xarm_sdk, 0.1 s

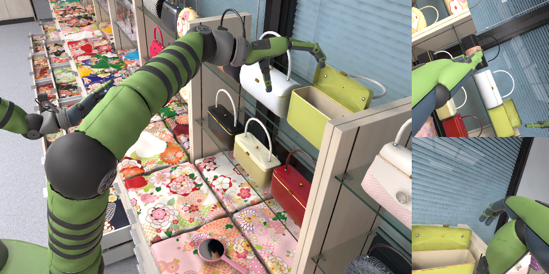R 514 -621 1570, 43 -52 -74, 10 -79 61, 118, tips 15 -28 141, 23 110 144, 6 110 144. L 450 -140 1425, 5 -99 16, -100 -4 7, 31, tips 63 -122 85, 27 -162 112, 4 -174 119. Camera -285 -681 1935, 77 28 -58, 34 -94 0
right.set_servo_cartesian([513.6, -621.4, 1570.4, 140.6, -16.9, 20.4])
right.set_gripper_position(850)
right.move_thumb(15.1, -28.1, 140.7)
right.move_index(23.0, 110.3, 144.1)
right.move_middle(5.9, 110.2, 144.2)
left.set_servo_cartesian([450.1, -140.2, 1425.1, 23.1, -79.7, 69.5])
left.set_gripper_position(225)
left.move_thumb(62.5, -121.7, 85.1)
left.move_index(27.3, -162.2, 112.1)
left.move_middle(4.2, -173.8, 118.7)

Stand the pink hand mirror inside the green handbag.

right.set_servo_cartesian([480.3, -564.9, 1552.0, 151.1, -16.4, 12.8])
right.move_thumb(15.2, -27.3, 140.6)
right.move_index(23.0, 109.8, 144.1)
right.move_middle(5.8, 110.3, 144.2)
left.set_servo_cartesian([450.0, -140.1, 1425.1, 23.4, -79.7, 69.3])
left.set_gripper_position(226)
left.move_thumb(62.6, -121.7, 85.0)
left.move_middle(4.1, -174.2, 118.2)
